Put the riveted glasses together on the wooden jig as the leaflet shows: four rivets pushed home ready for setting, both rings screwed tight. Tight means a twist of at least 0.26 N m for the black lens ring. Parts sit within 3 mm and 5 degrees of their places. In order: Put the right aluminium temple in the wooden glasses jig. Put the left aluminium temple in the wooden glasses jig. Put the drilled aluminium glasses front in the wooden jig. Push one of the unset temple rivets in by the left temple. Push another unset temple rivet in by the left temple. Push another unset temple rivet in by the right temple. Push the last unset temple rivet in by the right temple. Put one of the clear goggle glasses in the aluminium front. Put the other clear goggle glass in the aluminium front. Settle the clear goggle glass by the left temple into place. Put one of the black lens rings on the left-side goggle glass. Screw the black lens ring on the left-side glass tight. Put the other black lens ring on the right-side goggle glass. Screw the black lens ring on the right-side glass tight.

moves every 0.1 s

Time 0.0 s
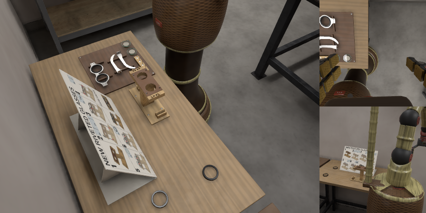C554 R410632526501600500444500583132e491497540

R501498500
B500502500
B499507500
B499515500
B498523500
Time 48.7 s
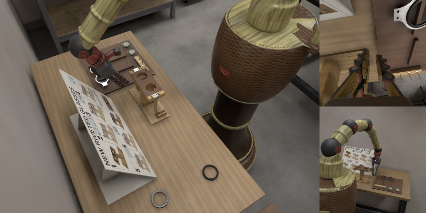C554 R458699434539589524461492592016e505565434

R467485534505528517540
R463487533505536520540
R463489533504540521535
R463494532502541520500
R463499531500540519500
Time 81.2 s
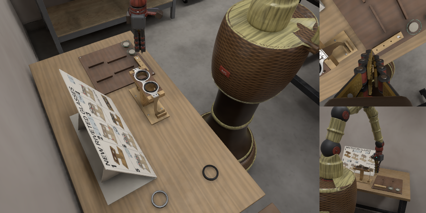C554 R480672455499600501500499600001e539515457

R514470450
R515478445
R517487440
R518494437
R518498436
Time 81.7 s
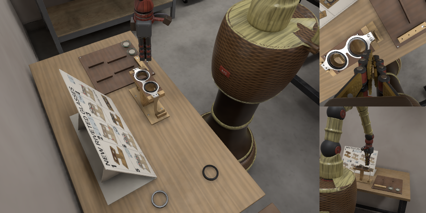C554 R488662427500600501500499600001e549509443

R518500437
R516503443
R514506451
R511508462
R508508473
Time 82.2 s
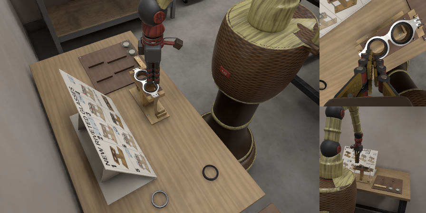C554 R495665400500600502500498600001e551511430

R505507484
R502506493
hold
R501500501
hold
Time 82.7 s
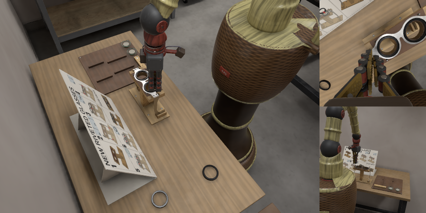C554 R496667396500600500500500600001e550513427

hold
hold
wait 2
R500499502
hold
hold
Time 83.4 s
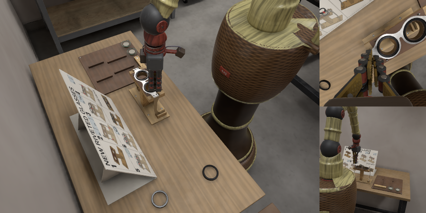C554 R496668396500600500500500600001e550513427

hold
R500499501
R500500502
R500502502
R500503502
R500504502
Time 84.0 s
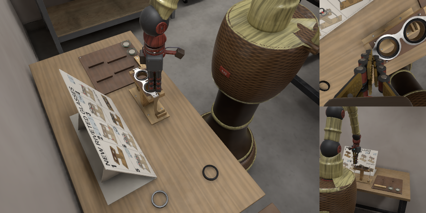C554 R496669396500600501500499600001e549514426

R500504502
R501503501
R501501501
R501500501
hold
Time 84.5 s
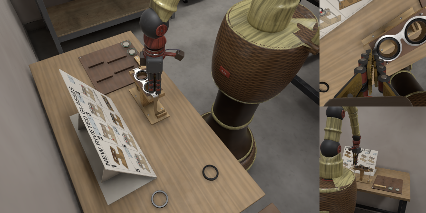C554 R496671396500600500500500600001e548515426

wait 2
R500499501
R500500501
R501502501
R501503501
R501503501
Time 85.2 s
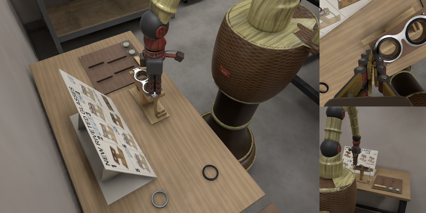C554 R496672396500600501500499600001e547516425

R500502501
R500501502499500500500
hold
hold
R500500501500500500510
